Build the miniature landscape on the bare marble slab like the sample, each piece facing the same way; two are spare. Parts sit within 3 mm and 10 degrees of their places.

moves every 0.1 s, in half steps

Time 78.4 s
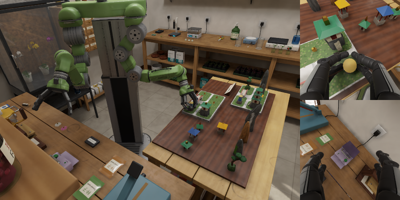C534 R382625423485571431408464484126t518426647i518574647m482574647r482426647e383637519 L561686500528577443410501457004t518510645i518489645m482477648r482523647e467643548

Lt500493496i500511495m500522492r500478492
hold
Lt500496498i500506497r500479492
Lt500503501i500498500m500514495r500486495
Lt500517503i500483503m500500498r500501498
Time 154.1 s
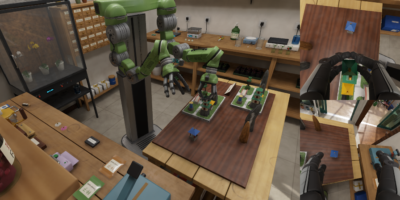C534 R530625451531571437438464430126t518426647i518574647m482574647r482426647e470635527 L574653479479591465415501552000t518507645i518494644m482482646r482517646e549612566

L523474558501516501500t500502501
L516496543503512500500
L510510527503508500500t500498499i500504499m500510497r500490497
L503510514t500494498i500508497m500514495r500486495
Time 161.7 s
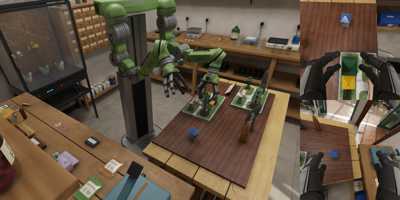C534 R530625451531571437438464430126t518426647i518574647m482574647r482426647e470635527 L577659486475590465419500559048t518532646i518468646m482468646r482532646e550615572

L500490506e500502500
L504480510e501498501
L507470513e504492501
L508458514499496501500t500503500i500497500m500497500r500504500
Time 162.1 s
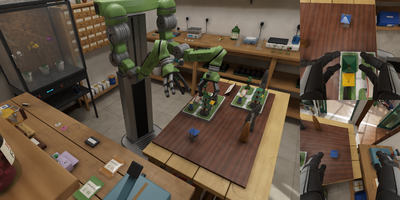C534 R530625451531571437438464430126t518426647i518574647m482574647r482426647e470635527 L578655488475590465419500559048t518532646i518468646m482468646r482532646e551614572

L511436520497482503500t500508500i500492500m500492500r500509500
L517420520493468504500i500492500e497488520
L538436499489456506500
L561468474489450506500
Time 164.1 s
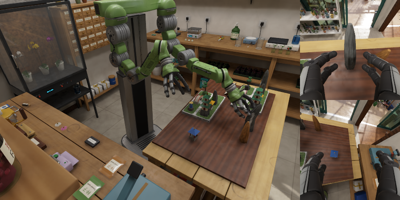C534 R530625451531571437438464430126t518426647i518574647m482574647r482426647e470636527 L631668459556567451434500425064t518540646i518460646m482460646r482540646e556620557

L499498501500500500500
hold
hold
L506512500500510500500
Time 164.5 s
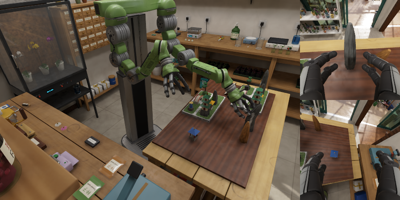C534 R530625451531571437438464430126t518426647i518574647m482574647r482426647e470635527 L631668459556567451434500425064t518540646i518460646m482460646r482540646e556620557

L510526496500518500500
L513536493500514500500
L513538490
L509532492
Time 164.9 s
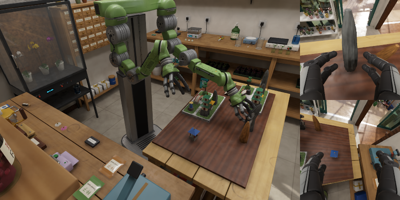C534 R530625451531571437438464430126t518426647i518574647m482574647r482426647e470636527 L634675457551567446428500431064t518540646i518460646m482460646r482540646e560620555

L504524493t500497500i500503500m500503500r500497500
L501512499t500492500i500508500m500508500r500491500
L500502500t500488500i500512500m500512500r500488500
Lt500488500i500512500m500512500r500488500
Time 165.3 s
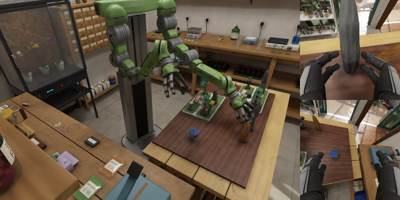C534 R530625451531571437438464430126t518426647i518574647m482574647r482426647e470636527 L635679456551567446428500431050t518533646i518466647m482467646r482533646e561620553

L497498503t500488500i500512500m500512500r500489500
Lt500488500i500512500m500511500r500489500
Lt500490500i500501500m500511500r500501500
Lt500497498i500508497m500507498r500493498
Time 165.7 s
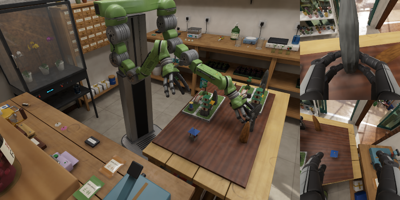C534 R530625451531571437438464430126t518426647i518574647m482574647r482426647e470635527 L634679456551567446428500431032t518522648i518474648m482476647r482527647e561620553

Lt500489495i500521492m500519493r500479493
Lt500480490i500532486m500529486r500467486
Lt500478490i500533485m500530485r500466485
Li500532486m500530486
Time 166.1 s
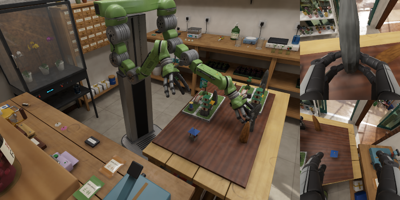C534 R530625451531571437438464430126t518426647i518574647m482574647r482426647e470636527 L635679456551567446428500431029t519521646i518476646m482478646r482526646e561620553

Lr500467486
hold
L500494503
L500486503
L499474504
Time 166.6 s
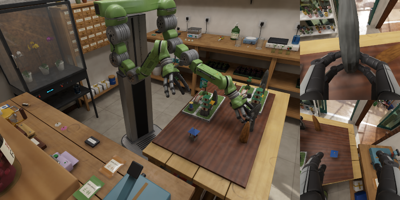C534 R530625451531571437438464430126t518426647i518574647m482574647r482426647e470636527 L635678456551568447428500431029t519521646i518476646m482478646r482526646e561620554

L500460511499504499500
L506458544499520499500
L512460584500536500500
L516468608500546500500
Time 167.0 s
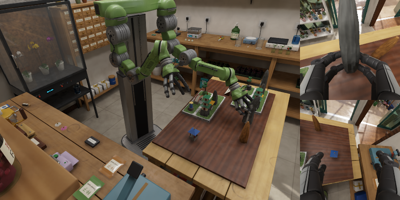C534 R530625451531571437438465430126t518426647i518574647m482574647r482426647e470636527 L636671468540568439416500445029t519521646i518476646m482478646r482526646e561623564

L518474613500552500500
L516482611500556500500
L510482605500558500500
L500482600500558500500
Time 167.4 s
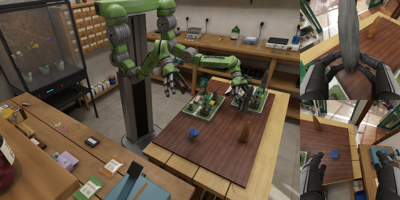C534 R530625451531571437438464430126t518426647i518574647m482574647r482426647e470635527 L638668488516568429402500478029t519521646i518476646m482478646r482526646e565625579

L489484600500556500500
L475484597500556500500
L465484596501558499500
L455484591501558499500
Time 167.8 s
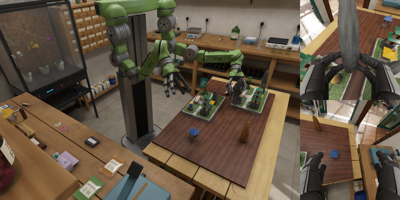C534 R530625451531571437438464430126t518426647i518574647m482574647r482426647e470635527 L631665511483568429403501525029t519521646i518476646m482478646r482526646e570623587

L448484587500556500500
Re501498499 L441490583501554501500e513490516
L440494578503550500500
L447502569503542500500
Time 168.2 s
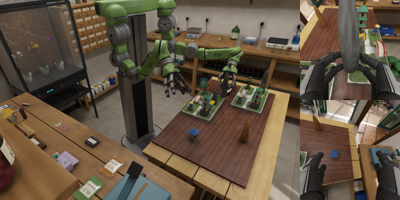C534 R530625451531571437438464430126t518426647i518574647m482574647r482426647e470635527 L620664527461569439417501555029t519521646i518476646m482478646r482526646e571620591

R496498501 L457510556501534501500
L470516535501526501500
L483518520501516501500
L491510508
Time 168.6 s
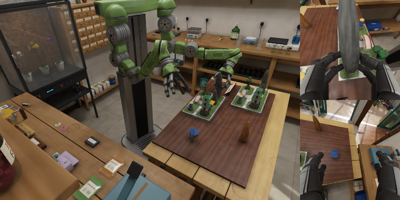C534 R530625451531571437438464430126t518426647i518574647m482574647r482426647e470635527 L613667535450569448428501570029t519521646i518476646m482478646r482526646e571619592

L496502504499504501500
L497496500
L497496500500500500500
hold
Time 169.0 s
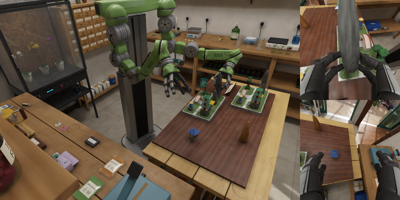C534 R530625451531571437438464430126t518426647i518574647m482574647r482426647e470635527 L613668536449569449429501571029t519521646i518476646m482478646r482526646e572619592

hold
L494498500501498499500
L494502500
L494504500
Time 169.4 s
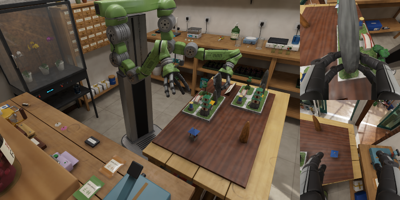C534 R530625451531571437438464430126t518426647i518574647m482574647r482426647e470635527 L613669535450570449429500570029t519521646i518476646m482478646r482526646e571620592

L497504500501500499500
L499506501
L499506501
L496506501
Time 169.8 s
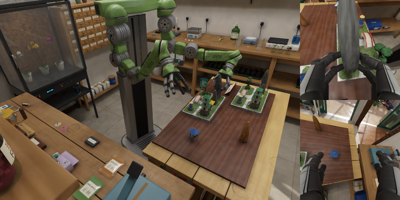C534 R530625451531571437438464430126t518426647i518574647m482574647r482426647e470635527 L613671535450570449429500570029t519521646i518476646m482478646r482525646e571621592

L496508501
L497508503
L499506501
hold
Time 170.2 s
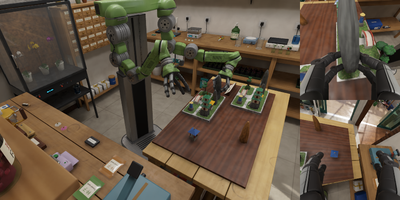C534 R530625451531571437438464430126t518426647i518574647m482574647r482426647e470635527 L613674535450570449429500570029t519521646i518476646m482478646r482525646e571622592

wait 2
L496498501t500490497i500517495m500516495r500482495
Lt500501500i500501500m500501500r500499500
Li500499500m500499500r500501500
Lt500501500i500499500m500499500r500501500
Lt500501500i500499500m500499500r500501500
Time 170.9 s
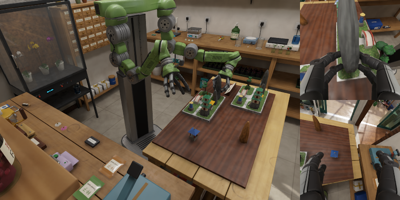C534 R530625451531571437438464430126t518426647i518574647m482574647r482426647e470635527 L613674535450570449429500570033t519523646i518473647m482476647r482528647e571622592

Lt500502500i500498500m500498500r500502500
Lt500510500i500492500m500491500r500509500
Lt500515501i500486500m500485500r500513500
L497498500t500513500i500489500
Lr500505500
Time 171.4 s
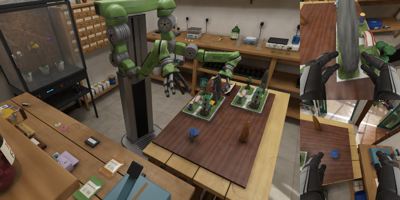C534 R530625451531571437438464430126t518426647i518574647m482574647r482426647e470635527 L613674535450570449429500570059t519537647i518462647m482463647r482539647e571622592

Lt500503500
hold
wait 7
L497496500
hold
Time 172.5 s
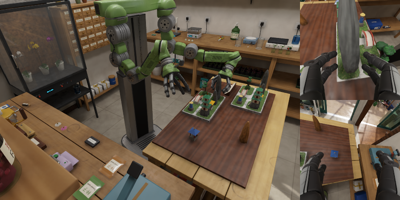C534 R530625451531571437438464430126t518426647i518574647m482574647r482426647e470635527 L613673535450570449429500570064t519540647i518460647m482460647r482540647e571622592

hold
hold
L500492503
L501484504
L504474507
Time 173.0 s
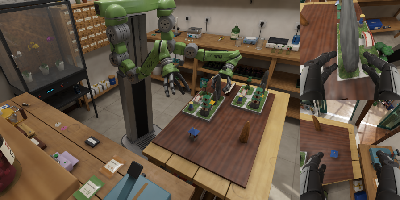C534 R530625451531571437438464430126t518426647i518574647m482574647r482426647e470635527 L613671536450570449429500570064t519540647i518460647m482460647r482540647e571621592

L506468511500498500500
L510456519501490499500
L511446526503482497500
L509442535503470497500
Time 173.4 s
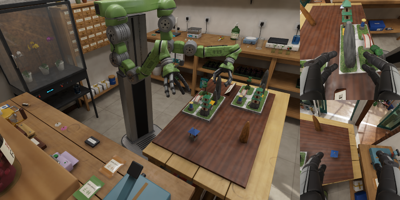C534 R530625451531571437438464430126t518426647i518574647m482574647r482426647e470635527 L616662540457572445422501563064t519540647i518460647m482460647r482540647e570617594

Re501498499 L508444543506460497500e457498531
L504448547506458497500e453500529
L504454547506462497500e454498525
L502462540506468497500e466502519
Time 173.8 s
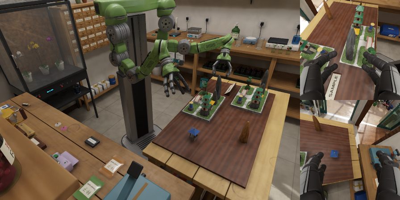C534 R530625451531571437438464430126t518426647i518574647m482574647r482426647e470635528 L618651550476575438407501536064t519540647i518460647m482460647r482540647e559616601

Re503500497 L501472533506476500500e476510512
Re501498499 L500480525503484500500e486510508
Re500496500 L501486518503490500500e491506506
L498492510501494501500
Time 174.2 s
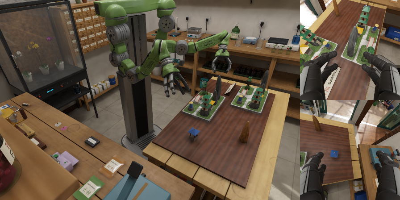C534 R530625451531571437438464430126t518426647i518574647m482574647r482426647e470635527 L619647555484577438403500525064t519540647i518460647m482460647r482540647e555618603

L496498504500498500500
hold
hold
hold
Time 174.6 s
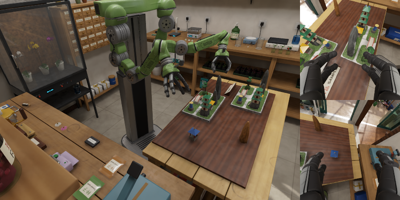C534 R530625451531571437438464430126t518426647i518574647m482574647r482426647e470635528 L619648555484577438403500525064t519540647i518460647m482460647r482540647e554618603

hold
L499498501
hold
hold
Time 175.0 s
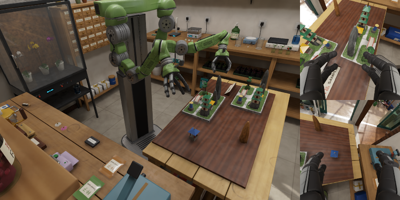C534 R530625451531571437438464430126t518426647i518574647m482574647r482426647e470635528 L619648555484577438403500525064t519540647i518460647m482460647r482540647e555618603

hold
hold
hold
hold
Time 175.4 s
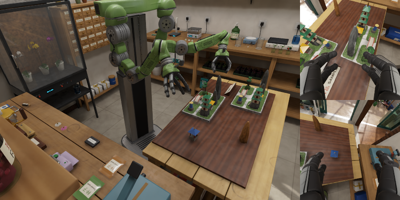C534 R530625451531571437438464430126t518426647i518574647m482574647r482426647e470635528 L619648555484577438403500525064t519540647i518460647m482460647r482540647e555618603

done
